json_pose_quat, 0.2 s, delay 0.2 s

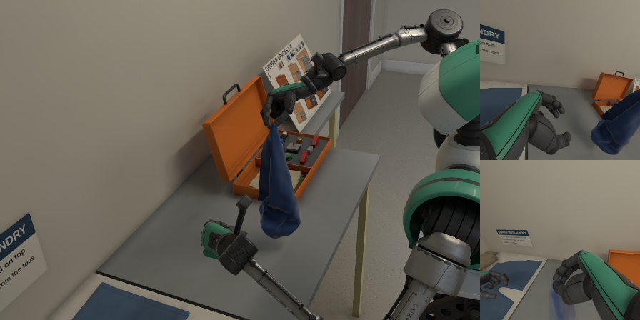R 523 -57 1179, 5 71 -71, 100 1 8, 0, tips 16 43 122, 23 55 124, 6 55 123, -10 43 56, -22 42 51. L 520 225 1036, -1 -82 -57, -100 1 0, 36, tips 15 -22 124, 24 -73 125, 6 -73 125, -10 -40 66, -22 -39 60. Base. Camera 30 1117 1838, 39 -76 -51, -91 -42 -6
{"right": {"position": [0.523, -0.057, 1.179], "rotation": [0.245, -0.640, -0.666, -0.295], "gripper": 0.000, "thumb": [0.016, 0.043, 0.122], "index": [0.023, 0.055, 0.124], "middle": [0.006, 0.055, 0.123], "ring": [-0.010, 0.043, 0.056], "little": [-0.022, 0.042, 0.051]}, "left": {"position": [0.520, 0.225, 1.036], "rotation": [0.332, 0.623, -0.629, 0.327], "gripper": 0.036, "thumb": [0.015, -0.022, 0.124], "index": [0.024, -0.073, 0.125], "middle": [0.006, -0.073, 0.125], "ring": [-0.010, -0.040, 0.066], "little": [-0.022, -0.039, 0.060]}, "base": [0.000, 0.000, 0.000]}

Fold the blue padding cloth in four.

{"right": {"thumb": [0.017, 0.051, 0.119], "index": [0.022, 0.050, 0.122], "middle": [0.005, 0.051, 0.122], "ring": [-0.010, 0.044, 0.056], "little": [-0.021, 0.042, 0.051]}, "left": {"thumb": [0.015, -0.021, 0.124], "index": [0.024, -0.072, 0.125], "middle": [0.006, -0.072, 0.125], "little": [-0.021, -0.039, 0.059]}}
